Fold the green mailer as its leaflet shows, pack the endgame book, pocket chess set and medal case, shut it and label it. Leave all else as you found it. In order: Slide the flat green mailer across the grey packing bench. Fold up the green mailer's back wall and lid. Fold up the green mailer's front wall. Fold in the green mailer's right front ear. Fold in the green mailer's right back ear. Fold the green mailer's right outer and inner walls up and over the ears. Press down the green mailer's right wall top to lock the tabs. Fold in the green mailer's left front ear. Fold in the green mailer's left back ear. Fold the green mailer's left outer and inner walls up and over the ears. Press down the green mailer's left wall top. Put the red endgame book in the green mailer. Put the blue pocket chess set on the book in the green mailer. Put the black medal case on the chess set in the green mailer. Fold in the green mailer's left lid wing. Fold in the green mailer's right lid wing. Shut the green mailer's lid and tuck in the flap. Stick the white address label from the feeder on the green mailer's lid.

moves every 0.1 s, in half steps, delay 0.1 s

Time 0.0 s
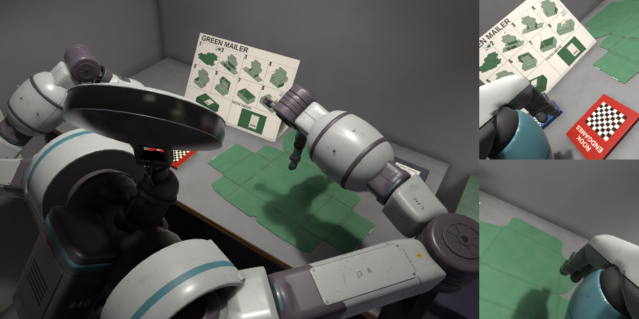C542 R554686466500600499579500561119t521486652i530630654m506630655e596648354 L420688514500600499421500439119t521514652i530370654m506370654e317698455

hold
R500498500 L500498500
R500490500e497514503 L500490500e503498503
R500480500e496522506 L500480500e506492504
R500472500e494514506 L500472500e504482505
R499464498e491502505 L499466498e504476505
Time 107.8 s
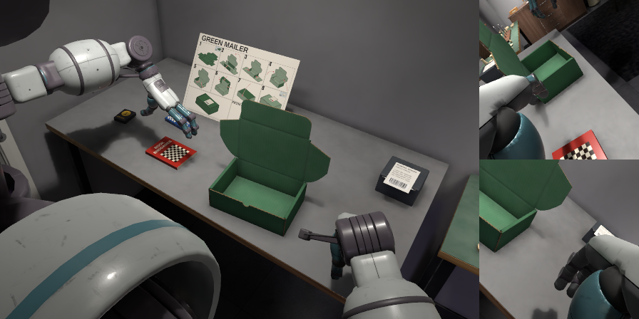C542 R558690380500600500536500593060t521517653i530598654m506598654e559657243 L444693509500600500419500558119t522544631i530341631m505339632e351627447

hold
hold
hold
hold
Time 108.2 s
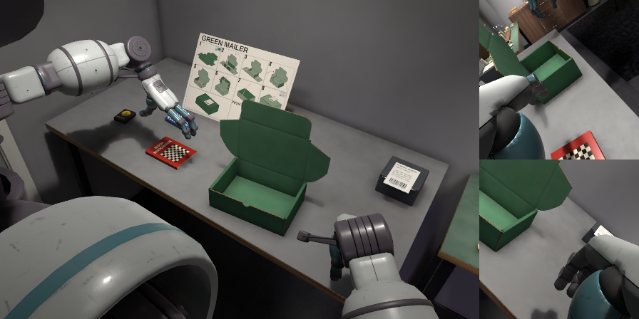C542 R558690380500600500536500593060t521517653i530598654m506598654e558657242 L444694509500600500419500558119t522544631i530341631m505339632e350627446

hold
hold
R501502502
L501518504t500496502i500503503m500504503
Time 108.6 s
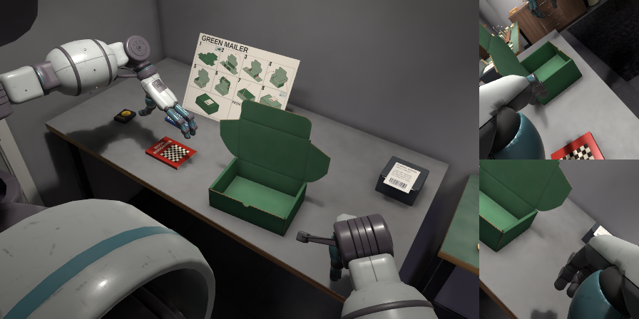C542 R558690379500600500536500593060t521517653i530598654m506598654e558657242 L443693509500600500419500558119t522544631i530341631m505339632e350627446

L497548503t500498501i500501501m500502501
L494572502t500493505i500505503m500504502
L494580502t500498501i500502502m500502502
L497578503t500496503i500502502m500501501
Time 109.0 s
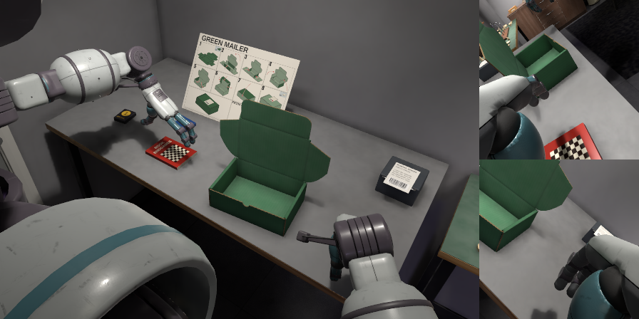C542 R558690380500600500536500593060t521517653i530598654m506598654e558657243 L443704509500600500419500558119t522540633i530344633m505343634e352631445

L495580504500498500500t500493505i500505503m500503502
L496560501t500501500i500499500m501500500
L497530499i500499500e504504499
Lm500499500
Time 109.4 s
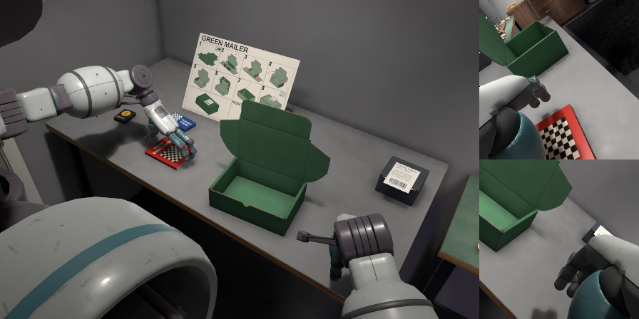C542 R558690380500600500536500593060t521517653i530598654m506598654e558658243 L442719510500600499418501558119t522537636i530346635m506345635e357637444

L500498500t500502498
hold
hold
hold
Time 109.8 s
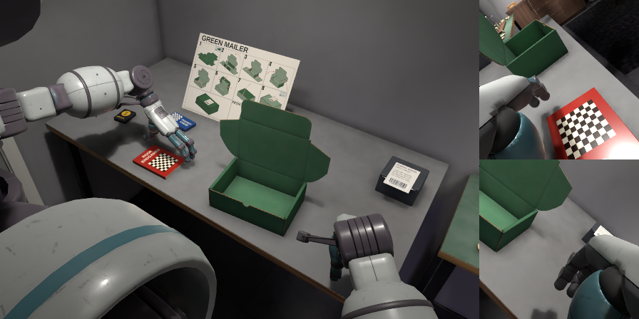C542 R558690380500600500536500593060t521517653i530598654m506598654e558657242 L442718510500600500418500558119t522540633i530344634m506344635e357636444

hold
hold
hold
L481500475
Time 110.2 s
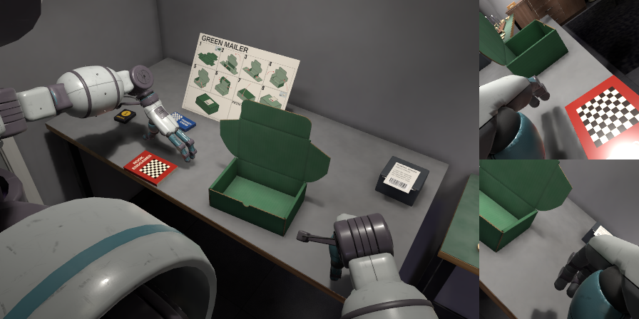C542 R558690380500600500536500593060t521517653i530598654m506598654e558657243 L442718510500600500418500558119t522540633i530344634m506344635e357636444

L464498448500498500500
L452498436
L454496435500498500500
L454500437500498500500
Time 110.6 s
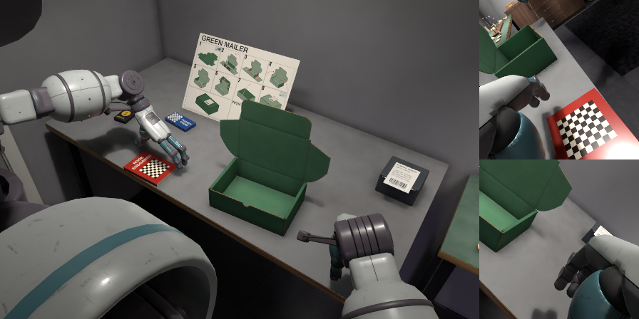C542 R558690380500600500536500593060t521517653i530598654m506598654e558657243 L435718499500600500418500557119t522540633i530344634m506344635e345636440

L460500441
L473500462497498499500e455480485
hold
hold
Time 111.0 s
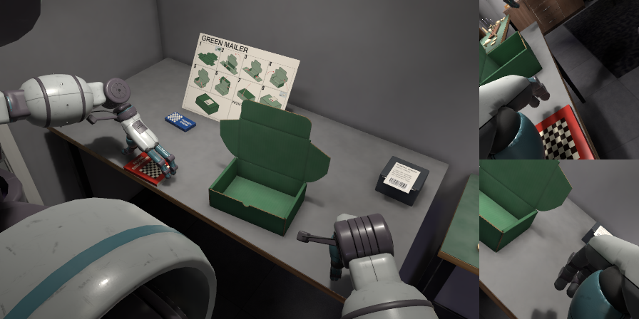C542 R558690380500600500536500593060t521517653i530598654m506598654e558657242 L428718489500600501417500556119t522540633i530344634m506344635e331632435

hold
hold
hold
hold
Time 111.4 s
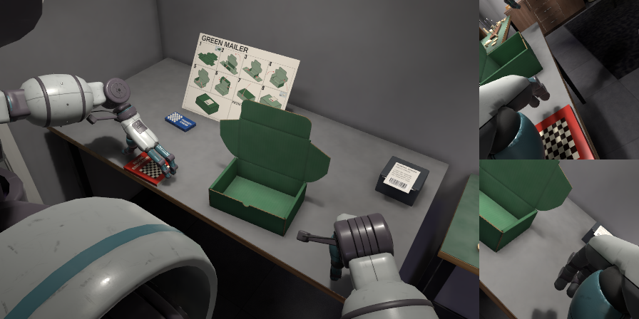C542 R558690380500600500536500593060t521517653i530598654m506598654e558657243 L428718490500600500417500556119t522540633i530344634m506344635e331631435

L499498503
hold
hold
hold
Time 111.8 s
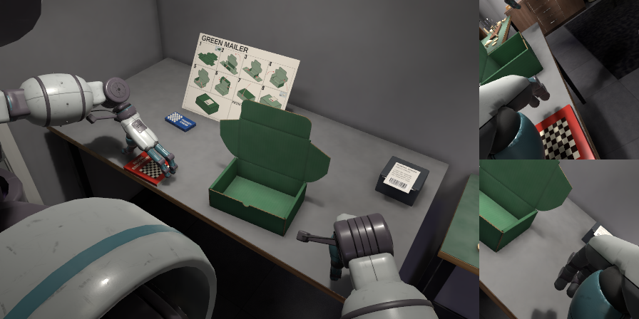C542 R558690380500600500536500593060t521517653i530598654m506598654e558657243 L428718490500600500417500556119t522540633i530344634m506344635e331631435

L498508501t500499502i500502502m500501502
L498516501t500496506i500505505m500505505
L496522501t500492508i500509508m500508508
L496520501t500489508i500511509m500511509
L498512501500498500500t500489506i500511508m500511508
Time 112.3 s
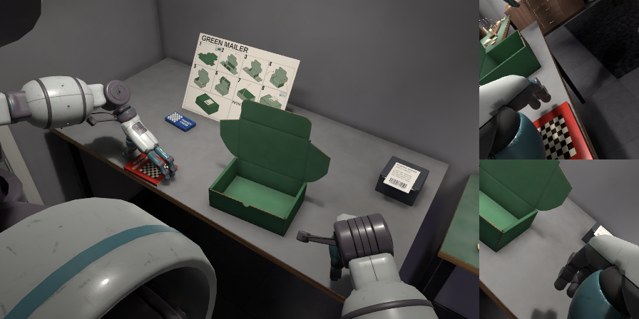C542 R558690380500600500536500593060t521517653i530598654m506598654e558657243 L427721490500600500417500556119t522536638i530349639m506348640e332633435

Li500511508m500512508
Lt500496503i500501500m500506504
Lt500501501i500501500m500501500
R500500500 Lt500501499i500507502m500502499
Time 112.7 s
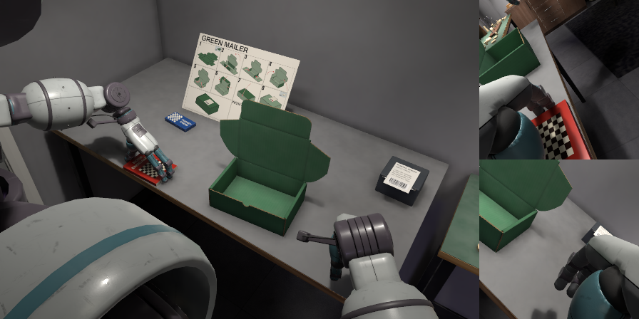C542 R558690380500600500536500593060t521517653i530598654m506598654e558657243 L427722490500600500416500555119t522526644i530359647m506359649e332633435

Lt500490503i500515505m500507500
Lt501480507i500520507m500511502
Li500517505
Lt501474507i499520507m500512504
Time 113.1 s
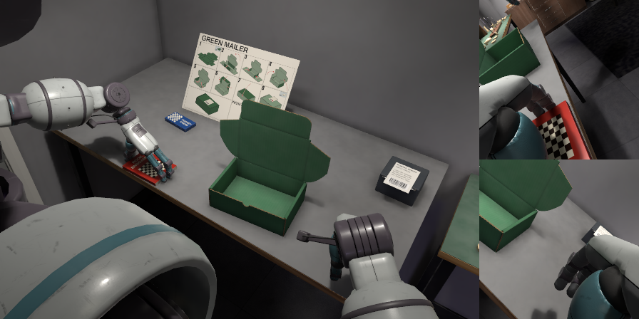C542 R558690380500600500536500593060t521517653i530598654m506598654e558657243 L427722490500600499416501555119t522526645i530363648m506362648e332633435

Lt500472507i499520506
Lt500471507i499521507m500512504
Lt499473507
Lt499475506i500521506
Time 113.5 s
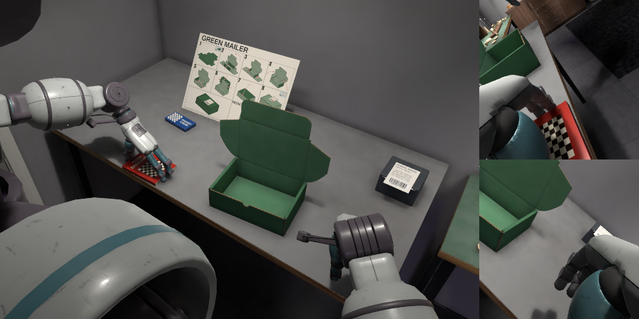C542 R558690380500600500536500593060t521517653i530598654m506598654e558657243 L427722490501600499416501555119t522525646i530363649m505362650e332633435

Lt499477506i500520506
L502500499
L502488499t499474506i499522506
L503468501t499473506
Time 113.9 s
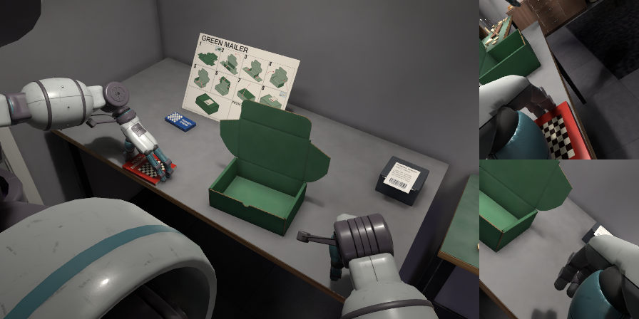C542 R558690380500600500536500593060t521517653i530598654m506598654e558657242 L427722490501600499416501555119t522525646i530363650m505362651e332633435

L508440506m501514502
L515418508
L523410505
L531414498
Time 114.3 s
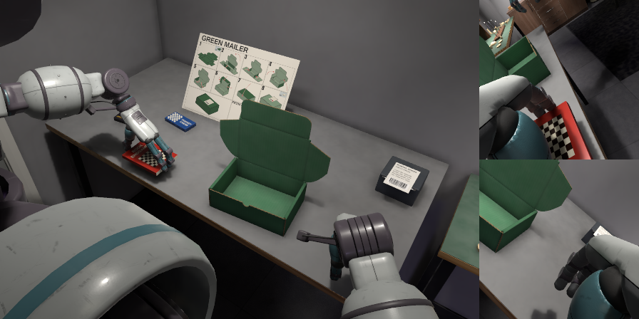C542 R558689380500600500536500593060t521517653i530598654m506598654e558657243 L429708491500600500416500555119t523524646i530362649m506362651e330629436

L552428485e511482515
L573448472500498500500e522492516
L587472457e532508515
L593490449500498500500e537520511
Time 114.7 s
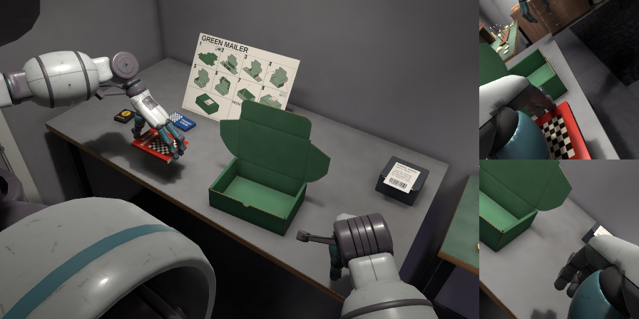C542 R558690380500600500536500593060t521517653i530598654m506598654e558657243 L442695487500600500416500554119t523524646i530362649m506362651e332625439

L593498445500496500500t498472506i500522506e544526511
L594496446e545524511
L594500446499496498500e550524511
L595502444
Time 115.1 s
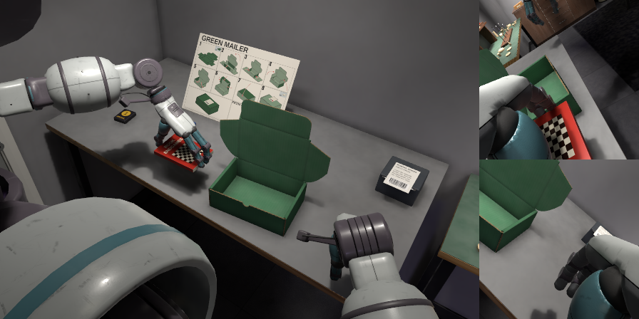C542 R558690380500600500536500593060t521517653i530598654m506598654e558657243 L462694476499600500415499552119t522524646i530362649m506362650e341630441

L596500446499496498500
L594498446
L594498446499496498500
L594498446
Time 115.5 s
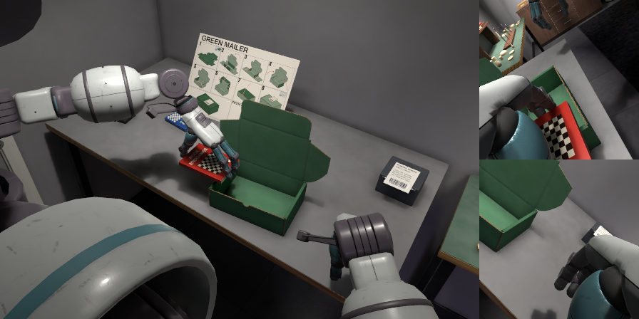C542 R558690380500600500536500593060t521517653i530598654m506598654e558657243 L482695464499600500413500550119t522524646i530362650m506362650e354636443

L593500449500498500500e570518507
L588504455500498500500e569516505
L579508466e564518502
L570512477501498497500e561518499
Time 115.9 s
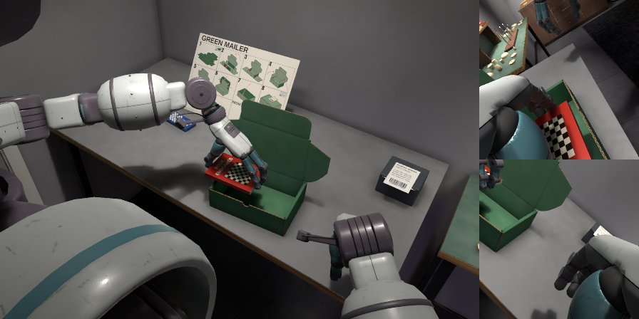C542 R558690380500600500536500593060t521517653i530598654m506598654e558657243 L501695454499600499412499548119t522524646i530362650m506362650e369640445

L565514485
L558510490
L535510493t499471507i499521506
hold
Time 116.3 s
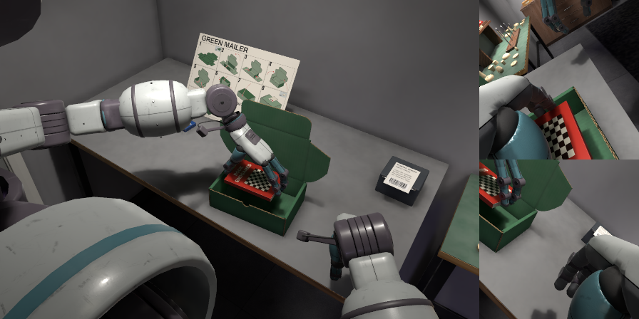C542 R558690380500600500536500593060t521517653i530598654m506598654e558657243 L514698451500600500412500548119t522524646i530362650m506362650e382644444

L500498500
hold
hold
hold
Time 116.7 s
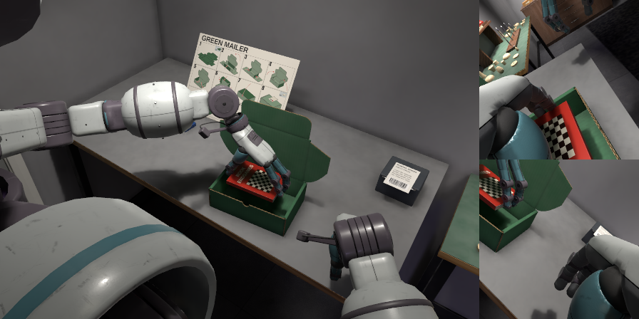C542 R558690380500600500536500593060t521517653i530598654m506598654e558657243 L515698451500600500412500548119t522524646i530362650m506362651e383644444

L502524499
L501548502
L500562500
L501556504
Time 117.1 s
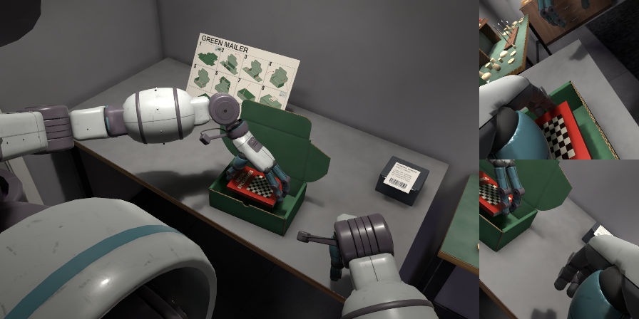C542 R558690380500600500536500593060t521517653i530598654m506598654e558657242 L515705451500600500412500548119t522524646i530362650m506362651e384646443

L501556502
L500556500
L500544500
L500532500t500470507i499520506m500513503
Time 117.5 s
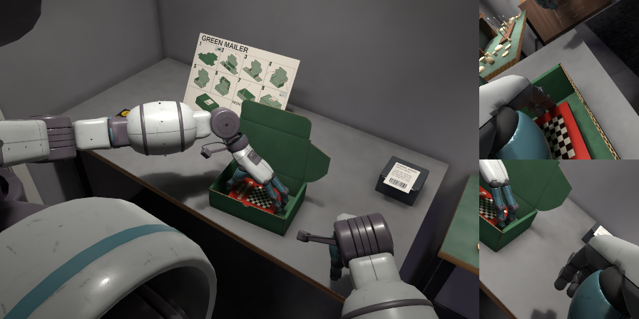C542 R558690380500600500536500593060t521517653i530598654m506598654e558657243 L515717451500600500412500548119t522524646i530362650m506362651e385651440

L501520502
L499518498
hold
hold
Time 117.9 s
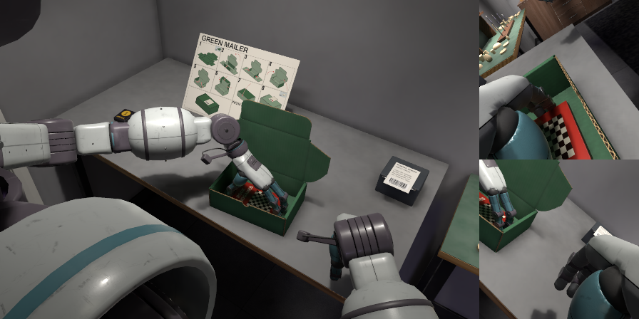C542 R558690380500600500536500593060t521517653i530598654m506598654e558657243 L515721452501600500412501548119t522524646i530362649m506361651e386653438

L500506500
hold
Lt504475507i499515505m500510502
Lt498492503i500505502m500503501
Lt499500500i500499500m500499500
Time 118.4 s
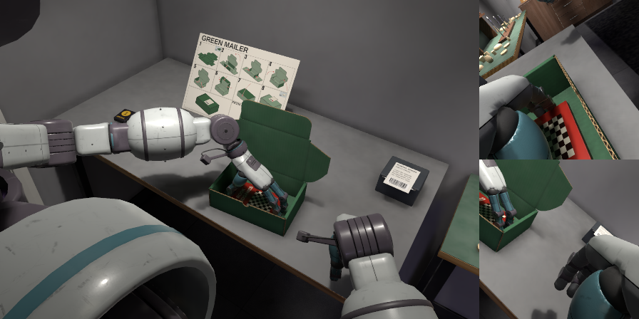C542 R558690380500600500536500593060t521517653i530598654m506598654e558657242 L515721452501600500412501548119t523524646i530362649m506361651e386653438

L500504500t499500499
L500502500t499501499i500500499m500499499
L500500500t498501499i500500499e502492506
Lt502503498i500498498m500497497
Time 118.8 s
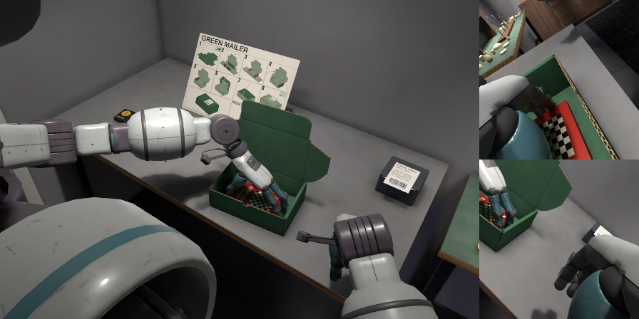C542 R558690380500600500536500593060t521517653i530598654m506598654e558657242 L515721452501600500412501548119t522526645i530359648m506359650e386653438

L500498500t500506496i500492494m500492494
L500496500t499510493i500490491m500491491
L500496500t498505496i500493494m500494494
Li500497497
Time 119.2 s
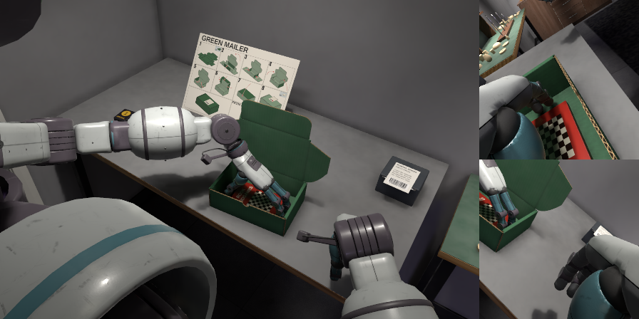C542 R558690380500600500536500593060t521517653i530598654m506598654e558657242 L515721452500600500412500548119t522535640i530352641m506352643e386652439

hold
Lt500500501i500501501
L500496500t500501500i500502502m500502502
L500476500t500497502i500506504m500505504
L499450498t500493503i500509506m500508506
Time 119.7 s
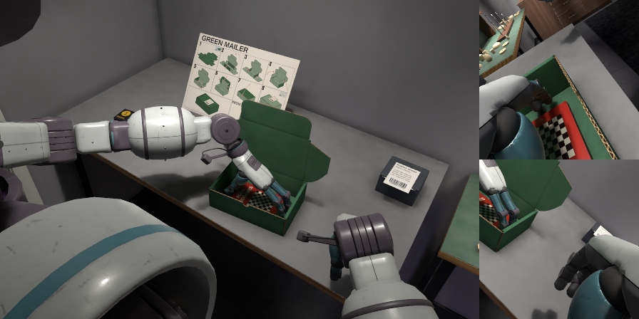C542 R558690380500600500536500593060t521517653i530598654m506598654e558657242 L515720452500600500412500548119t521534640i530351641m506351642e386652439

L496418495t500490506i500511507m500510507
L489402491t500490506i500511507m500511507
L465402503498494501500t500491506i500511507m500512507
L435418521498488501500i500510506m500512505e431458520
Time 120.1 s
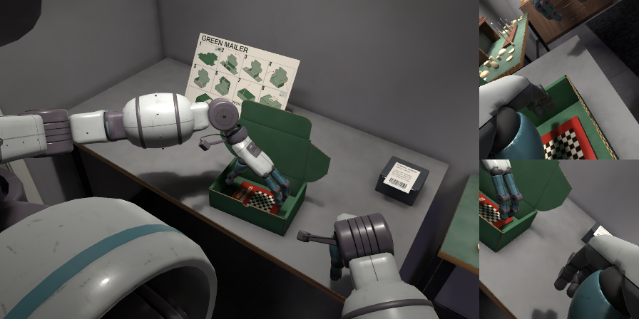C542 R558690380500600500536500593060t521517653i530598654m506598654e558657242 L514705451500600501412500548119t521525645i530362649m506361650e383647442

L409450542498482501500t500495503i500511504m500512503
L390478557498476501500t500494503i500511502m500511501
L381492562498474501500t500492504i500511501m500511500
L382490565498474501500t500490503i500507499m500511500
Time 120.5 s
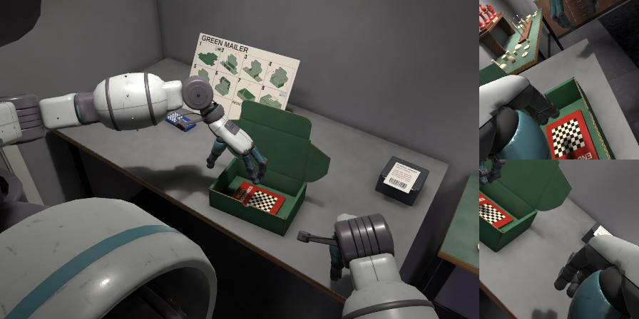C542 R558690380500600500536500593060t521517653i530598654m506598654e558657242 L497693458500600500407500536119t521518650i530377656m506376655e364640444

L385492567498474501500t500489502i500507499m500505500e394456484
L387494568501472502500t500489501i500503499m500505500
L396494580501470502500t500489501i500504500m500503500
L407498589498466501500
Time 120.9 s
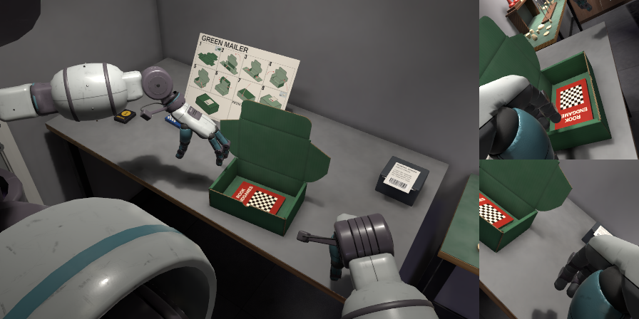C542 R558690380500600500536500593060t521517653i530598654m506598654e558657242 L472691473500600500401500516100t521506654i530386655m506385655e341631441

L423502607500462500500t500495499m500502500
L441504618501460502500t500501500i500503500m500502500
L461506626501458502500t500491501i500509500m500505500
L477508629500456500500t500500499i500500499m500500499e523500513
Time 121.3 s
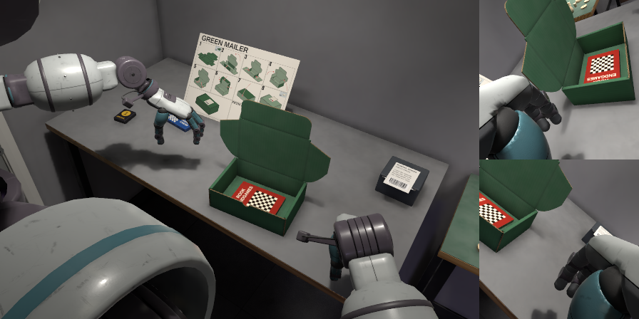C542 R558690380500600500536500593060t521517653i530598654m506598654e558657242 L455691494500600499401500489088t521498654i530389655m506389655e332626438

L486510633502456499500t500499499i500498500m500499500e538504519
L491510633503456501500t500502499i500495500
L492512633503456501500
L492512633503456501500t500499500
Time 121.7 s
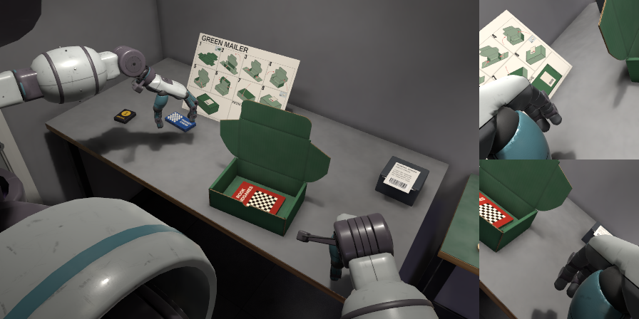C542 R558690380500600500536500593060t521517653i530598654m506598654e558657243 L451693522500600498409500458087t521496653i530389655m506389654e339627442

L493518628504458501500
L494524619505460503500
L496546592505470503500
L499566561504480501500
